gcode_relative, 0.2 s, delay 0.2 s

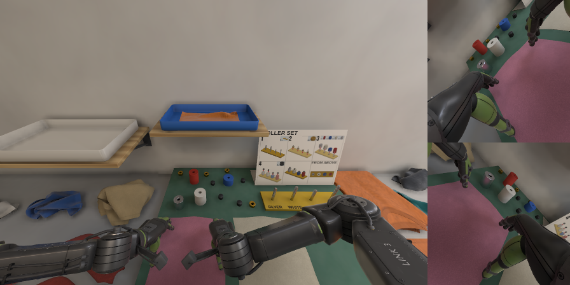R 361 -8 44, 1 0 -100, 98 22 1, 96, tips 15 -12 123, 22 105 124, 4 106 126, -13 107 122, -28 104 102. L 367 179 44, 3 0 -100, -96 27 -3, 96, tips 15 12 123, 21 -104 125, 4 -106 125, -13 -107 121, -28 -104 102. Base. Head 0 32. Camera 111 1 612, 85 0 -52, 0 -100 0

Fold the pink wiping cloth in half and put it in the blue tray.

T1 G91 G1 X-1.7 Y-0.6 Z-8.7 A0.0 B0.0 C0.0 S95.9
T2 G91 G1 X-2.3 Y-0.4 Z-8.6
